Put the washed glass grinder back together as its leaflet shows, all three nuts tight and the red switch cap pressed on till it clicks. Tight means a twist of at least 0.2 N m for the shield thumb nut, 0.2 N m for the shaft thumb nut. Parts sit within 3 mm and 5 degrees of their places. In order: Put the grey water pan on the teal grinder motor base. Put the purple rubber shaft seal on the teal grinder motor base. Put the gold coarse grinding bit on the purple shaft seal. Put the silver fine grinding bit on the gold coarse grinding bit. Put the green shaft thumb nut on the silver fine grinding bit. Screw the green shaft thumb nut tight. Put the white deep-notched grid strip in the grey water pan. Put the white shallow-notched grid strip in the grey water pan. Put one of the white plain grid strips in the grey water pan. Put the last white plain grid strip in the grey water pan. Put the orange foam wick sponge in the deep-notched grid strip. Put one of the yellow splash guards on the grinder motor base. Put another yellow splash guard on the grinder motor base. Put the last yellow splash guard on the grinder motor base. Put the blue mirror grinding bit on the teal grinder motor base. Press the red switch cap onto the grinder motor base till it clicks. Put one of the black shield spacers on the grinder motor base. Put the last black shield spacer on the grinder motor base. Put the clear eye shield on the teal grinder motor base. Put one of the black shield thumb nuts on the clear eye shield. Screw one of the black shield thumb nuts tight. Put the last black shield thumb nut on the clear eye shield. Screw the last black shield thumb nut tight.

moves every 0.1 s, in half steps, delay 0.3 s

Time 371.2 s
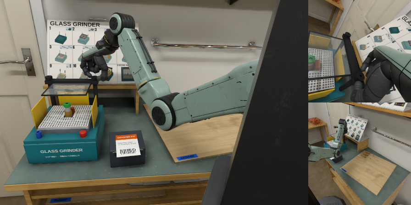C526 R441571444495600503414494550018t522530628i523582630m508552589r487548580e515570381

hold
R500500500t500501500i500499500
Rt501504500i501496500
hold
Rt500504500i500496500
Ri500496500
Rt500502500i500496500
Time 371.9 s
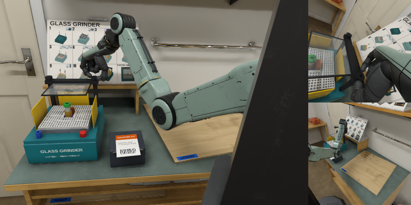C526 R441571444495600503413494549013t522533628i524579630m508552589r487548580e516570382

Rt500497500i500496500
Rt500499500i500500501
Rt501506498i501495498m500500498r500500498
Rt501513495i502489494m500500496r500500496
Rt502516493i503485492
Rm500500496r500500496
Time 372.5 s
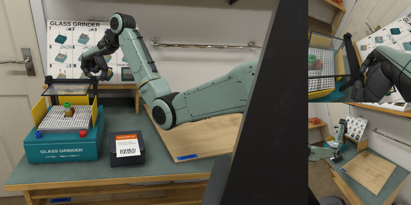C526 R441571444495600503413494549010t522534629i524575631m508552589r487548579e516570382

R500498500500502500500t501516494i503485493m500500496r500500497
R502498499500516500500m500500496r500500497
R502498499500530500500m500500496r500501497
R502500499500536500500t502515493m500500496r500501497
R502500499499538498500
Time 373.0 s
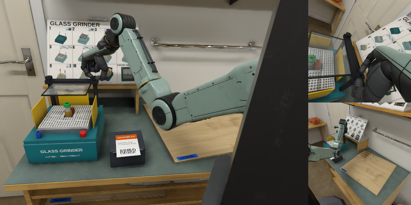C526 R441571444495600503416494554007t522537628i524574630m508552582r487548574e515571381

R503500501499540498500i502484492m500501497r500501497
R503500501502540499500
R503500501502538499500
R504500499499540498500t508515493m500501499r500501498
R506500501499540498500
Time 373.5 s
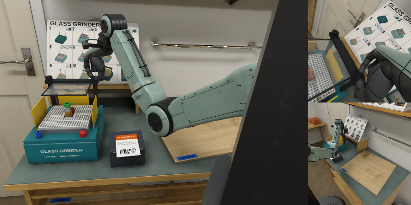C526 R441571444496600505440494580007t517537628i525574631m508553577r487550569e511572375

R504500499499540498500
R502498499499540498500
R498498497500538500500
R494498494502538499500
R492498496501536497500t507515493i502488493r500501500
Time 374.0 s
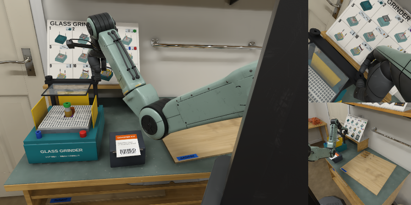C526 R443571445498600505473495596006t520537628i524572630m508554576r487551567e506571371

R492498496499522498500
R492498496
hold
hold
R499500498500500500500
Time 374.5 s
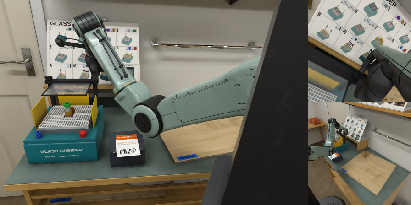C526 R443571444499600505497495600006t517538628i524572630m508554576r487552567e502568370

hold
hold
Rt509514494i502488494
R500500500500500500500
hold
hold
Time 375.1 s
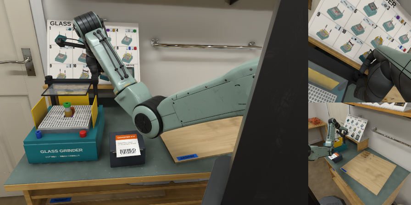C526 R444571444499600505497495600006t518538627i524572629m508554576r487552567e503569370

Rt505516493i502487494
hold
Rt504513495i502490496
Rt502505498i501497498
Rt500499500i500501500
Ri500501500
Rt501499499i500501499
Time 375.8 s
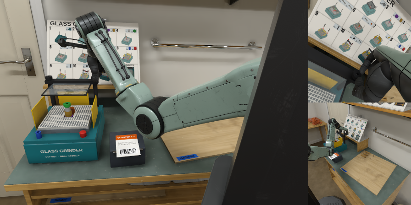C526 R445571444499600506498494600003t522539628i525569629m508554576r487552567e503569370

Rt502499499i500501499
Rt502497499i500502499
Rt502493500i499508500m500499503r500499503
Rt502491502i498512501m500498508r500498506
Rt502491502i499508501m500498509r500499506
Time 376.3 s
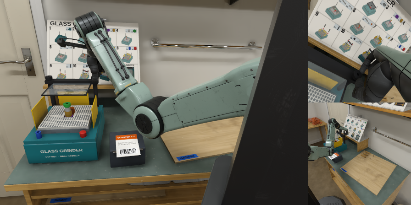C526 R444571445499600506498494600008t521536627i524573629m508554576r487552567e503569370

Rt500497501m500499508r500499507
Rt499502500m500500506r500499506
Rr500498505
Ri500500501r500499503
hold
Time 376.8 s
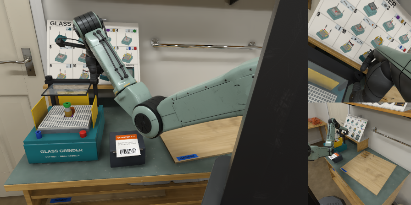C526 R444571444499600505497495600021t523527629i523583630m508552587r487550576e503569370

R499498498t500501500
R495482496
R489464495
R495446489504500502500
R503434479507500507500t500498500i500501500
R508442461511500517500t500495500i499505500
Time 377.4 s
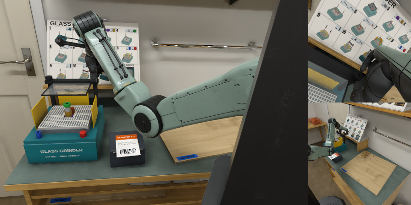C526 R443568444499600505497495600018t522530629i523583631m508552589r487549579e501566370

R512458442515500523500t499491502i498508501
R514468431518502527500t496490508i498509506
R515474418517502529500t497491509i497508509
R517478407517502529500t496495507i498505507
R519480399513502527500t500498503
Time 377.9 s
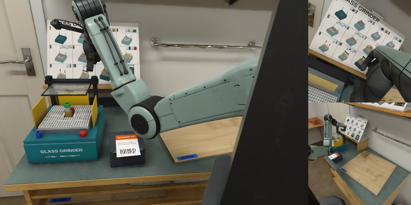C526 R444554434484597516499484599027t522524630i522589632m508552589r487549579e502572363

R518478392508500523500
R515482389501500516500
R515488392496502508500
R510512414495502503500
R507546445496500501500
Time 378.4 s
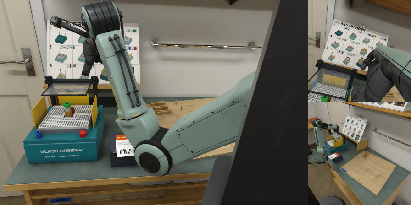C526 R447547410462588528506472596038t519517639i520596640m508552589r487549579e506584349

R504560473
R502552492497500499500
R502532499
R500512500
hold
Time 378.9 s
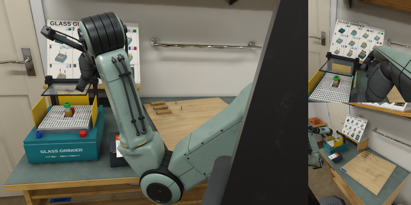C526 R450555391458587527508474596038t519517639i520596640m508552589r487549579e513593335

R500500500
hold
hold
hold
hold
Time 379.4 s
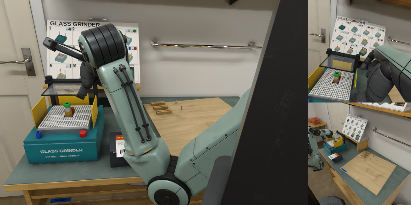C526 R450558391458587526508475596037t519517639i520596640m508552589r487549579e514593335

hold
hold
hold
hold
hold
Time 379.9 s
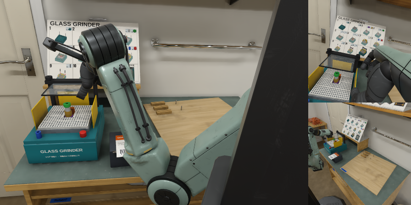C526 R450558390458587526508475596037t519517639i520596640m508552589r487549579e514593335

done
